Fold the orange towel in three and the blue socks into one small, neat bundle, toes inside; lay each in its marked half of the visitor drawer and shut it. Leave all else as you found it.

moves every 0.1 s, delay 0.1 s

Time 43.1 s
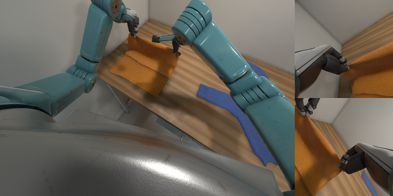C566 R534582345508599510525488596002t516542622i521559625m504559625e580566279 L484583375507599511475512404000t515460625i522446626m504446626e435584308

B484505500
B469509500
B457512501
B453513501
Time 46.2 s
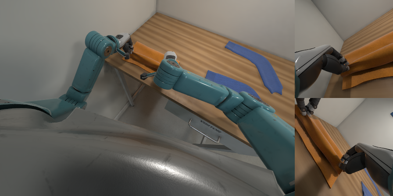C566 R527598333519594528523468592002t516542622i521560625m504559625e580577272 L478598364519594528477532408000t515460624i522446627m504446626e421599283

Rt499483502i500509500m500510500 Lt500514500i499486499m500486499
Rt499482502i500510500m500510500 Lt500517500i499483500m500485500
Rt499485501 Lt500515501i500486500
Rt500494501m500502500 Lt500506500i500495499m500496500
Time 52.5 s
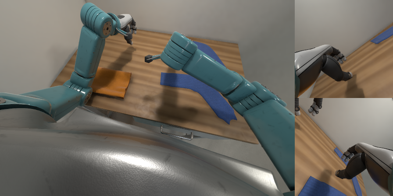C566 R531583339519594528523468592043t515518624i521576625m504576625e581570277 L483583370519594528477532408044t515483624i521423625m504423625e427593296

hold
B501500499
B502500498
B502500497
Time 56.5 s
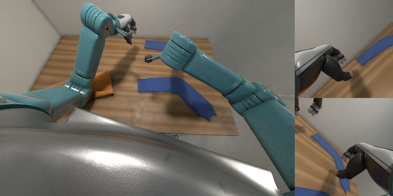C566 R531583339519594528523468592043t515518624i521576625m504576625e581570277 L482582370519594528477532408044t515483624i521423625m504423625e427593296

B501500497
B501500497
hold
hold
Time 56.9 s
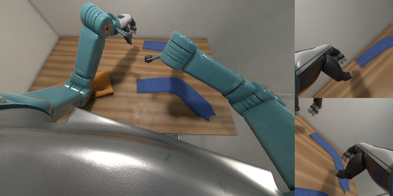C566 R531583339519594528523468592043t515518624i521576625m504576625e581570277 L482582370519594528477532408044t515483624i521423625m504423625e427593297

B501500499
B502499497
B504498492
B506498490
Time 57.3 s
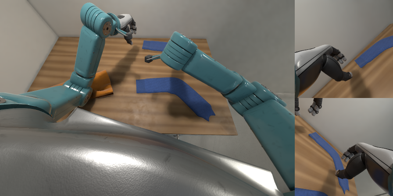C566 R531583339519594528523468592043t515518624i521576625m504576625e581570277 L483582370520594528477532408044t515483624i521423625m504423625e428593297

B504499493
hold
hold
hold
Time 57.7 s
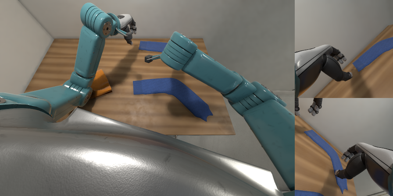C566 R531583339519594528523468592043t515518624i521576625m504576625e581570277 L482583370519594528477532408044t515483624i521423625m504423625e427593296

hold
R508502500497495501500t500498500i500502500m500502500 L503503505499507502500t500502500i500498500m500498500
R516504500495490501500 L506504510498514505500
R520506500494488501500t500498500 L508505512497516506500
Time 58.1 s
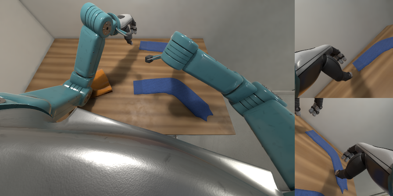C566 R532583339518595527520469593044t515517624i521577625m504577625e583570276 L483583370519594527474532409045t515483624i521423625m504423625e427592297

R520506500494488501500 L508506512497516505500
R519505500494487502500 L508506512497517505500
R519505500494487502500 L508505512497517505500
R520506501494488502500 L508505512497517505500
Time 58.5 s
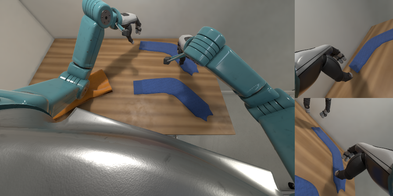C566 R539585339513597522506477597047t515516624i521578625m504578625e594570270 L486585375517597520453525415048t515484624i521422625m504422625e426586303

R519506501494488501500 L508506511497517505500
R519505500494488501500 L508505511498516505500
R519505500495488502500e520492487 L508505512498516505500
R520506500495488502500 L508505512497516506500
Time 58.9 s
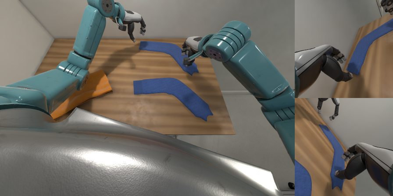C566 R548588338507599515486486598047t515516624i521578625m504578625e602568264 L490588380513599511429517431048t515484624i521422625m504422625e428580310

R520505501494488502500 L509506511497517506500
R519505501494488501500 L509506511497517505500
R519506500494488501500 L508506512497516505500
R519506500494488501500 L508506512498516506500
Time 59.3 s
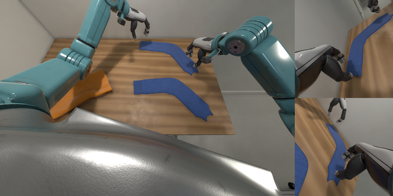C566 R556590338502600507469494595047t515516624i521578625m504578625e609565260 L493590384506600504414507450048t515484624i521422625m504422625e435572317

R518505501494489502500 L508505511498515505500
R511503501497493501500 L505503506499510503500
R504501500499497500500
hold
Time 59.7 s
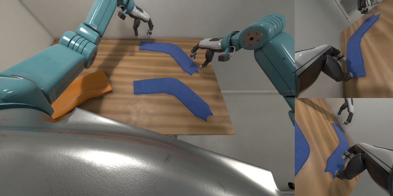C566 R563592338500600500455500589047t515516624i521578625m504578625e611563258 L496592388500600500405500469048t515484624i521422625m504422625e443562322

hold
hold
R500510500501500501500 L498510501500499499500
R500520499502500502500 L496520500500499498500
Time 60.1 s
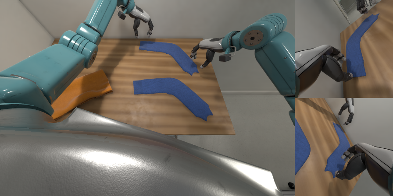C566 R563592338500600500455500589047t515516624i521578625m504578625e612563258 L496592388500600500405500469048t515484624i521422625m504422625e443562322

R501525499503500502500 L496525500500498497500
R501523500503500502500 L496523500501498497500
R501517500502500501500 L497517500
R500511500 L498511500
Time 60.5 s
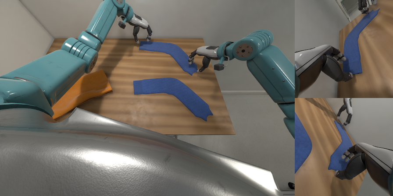C566 R563601338497600504455496589047t515516624i521578625m504578625e612568254 L494601388504600501406504467048t515484624i521422625m504422625e441567319

R500508500 L500507500
R500507500 L500506500
R500504500 L500504500
hold
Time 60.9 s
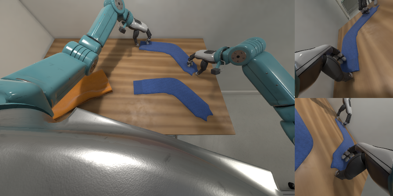C566 R563605338497600504455495589047t515516624i521578625m504578625e611570253 L494605389504600501406504467048t515484624i521422625m504422625e441569319

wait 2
Lt501501500
R500502500
R500503500t501499500 L500502500
L500503500
R500504500 Lt501501501
L500504500
Rt501500501
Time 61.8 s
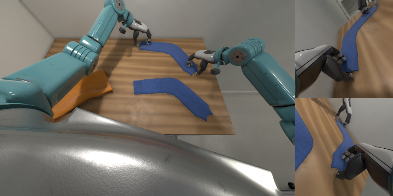C566 R563605338497600504455495589048t515515624i521578625m504578625e611570254 L494605389504600501406504467048t515485624i521422625m504422625e441569319

Rt501502501i500497500m500497500 Lt501498500i500502500m500503500
Rt501503500i500498500m500499500 Lt501497500m500501500
R500505500t501512498i499493499m500496499 Lt501488498i500507499m500503499
Rt502522496i499487498m500493499 L500504501500500499500t502479496i500513498m501506499
R500504500t502528494i499484497m500491498 Lt503472493i499516497m501509498
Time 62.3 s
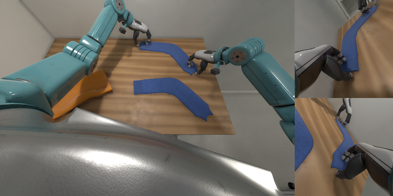C566 R563605338498600504455495589040t515519624i521573625m504575625e611570254 L494606389503600501406504467040t515480624i521426625m504424625e441569319

Rt500496501i500504501m500501501 Lt502481495
R501503500t499485503i501510502 L500502500t500497500i500503500m500505500
Ri501514502m500506502 L500502500t499510504i501496502m500501502
Rt499488502i501509501m500504501 L500503500t499512504
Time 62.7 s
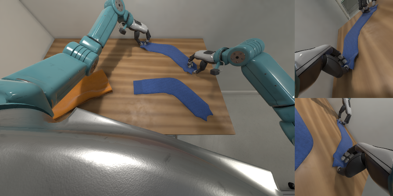C566 R563606339497600505455494589031t516527623i521572625m504573625e611570253 L494606389505600501406505467010t517460620i521438623m505433623e441569319

Rt499489501i500503500 L500504500t499508503m500500501
R501505499t499496501i500497500m500498500 Li500498501
R500505500t499498501i500495500m500495500 L501505501t499505502i500497501
R499505502t500502501i500493500m500494500 L502505501t499506502i500499501m499500501
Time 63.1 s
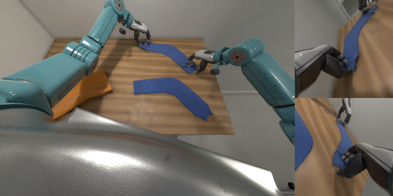C566 R563605339497600505455494589037t515524624i521577626m504576626e611570254 L494606389505600502406505467018t516467623i521435624m505433624e441569319

R499506503i500494500m500494500 L503505501t499501500
R499506503t500504500i500494500m500494500 L503505502t500494499i500504499m500502500
R498506504i500494500m500494500 L504505502t501485496i499509498m500505499
R498505504t500509500i500494500m500494500 L505505502t502477492i499514495m500507497
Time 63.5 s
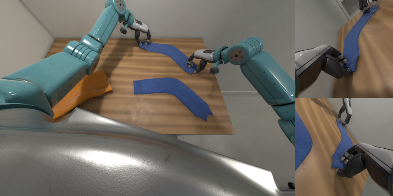C566 R563605340497600504455495589031t515522625i521568626m504567626e611570255 L495606389505600501406505467017t516467623i521436624m504435625e442568319

R498505504t500513500i500494500m500494500 L504504502t502481493i499512496m500506498
R498505504t500507500i500494500m500494500 L503503502t501487495i500509497m500505499
R498505504t500508499i500494499m500494499 L504504502
R499504504t500509499i500494500m500494500 L504504502t502486494i500511496
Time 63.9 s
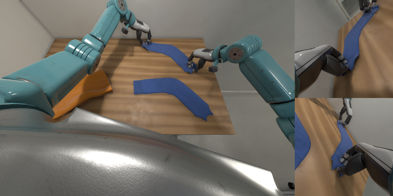C566 R562605341497600504455495589018t515528625i521562626m504561626e610570256 L497606390505600502406505467001t516457621i520442623m504440623e444568320

R499504504t500509499i500495500m500494500 L504504502m500504499
R498504504t500507499i500495500m500495500 L504505501t502485494i499512496
Rt500506500i500494500m500494500 L503504501
Rt500506500i500495500m500495500 Lm501504499
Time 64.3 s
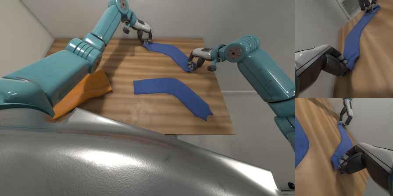C566 R561605342497600504455495589003t515535625i521554625m504553625e609570257 L498606390505600502406505467000t516457621i521442624m504442623e445567320

R500504501t500506500i500494499m500495500 Lt502484493i500513495
Rt500509499m500495499
Rm500496499 Lm500505498
Rt501511497i499494498m500497498
